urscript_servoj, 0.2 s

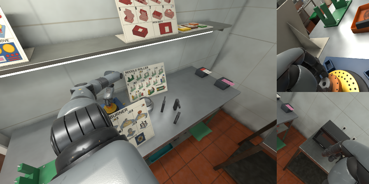R joints 45 99 -13 100 -85 83 -159, 510 -329 586, 0 0 -100, 100 0 0, 96, tips 17 -13 122, 29 106 123, 6 107 125, -18 107 121. L joints 0 67 -6 53 85 -108 -163, 234 671 119, 0 0 -100, 64 77 0, 19, tips 17 -29 123, 25 -65 125, 6 -63 124, -14 -43 56. Torso joints 857. Base. Head 54 43. Camera 98 68 768, 43 60 -68, 81 -58 0
servoj([0.7915, 1.7309, -0.2301, 1.7459, -1.4909, 1.4460, -2.7765]) # right
rq_move(0) # right
set_thumb([0.017, -0.013, 0.122]) # right
set_index([0.029, 0.106, 0.123]) # right
set_middle([0.006, 0.107, 0.125]) # right
set_ring([-0.018, 0.107, 0.121]) # right
servoj([-0.0020, 1.1732, -0.0987, 0.9192, 1.4815, -1.8804, -2.8526]) # left
rq_move(205) # left
set_thumb([0.017, -0.029, 0.123]) # left
set_index([0.025, -0.065, 0.125]) # left
set_middle([0.006, -0.063, 0.124]) # left
set_ring([-0.014, -0.043, 0.056]) # left
set_torso([0.857])
set_base([0.000, 0.000, 0.0000])
set_head([0.9510, 0.7492])

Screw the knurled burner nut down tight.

servoj([0.7900, 1.7304, -0.2305, 1.7439, -1.4910, 1.4446, -2.7785]) # right
servoj([0.0050, 1.1730, -0.1015, 0.9162, 1.4789, -1.8824, -2.8510]) # left
rq_move(244) # left
set_thumb([0.018, -0.037, 0.121]) # left
set_index([0.025, -0.060, 0.124]) # left
set_middle([0.006, -0.060, 0.123]) # left
set_ring([-0.013, -0.043, 0.056]) # left
set_base([0.000, 0.000, -0.0002])
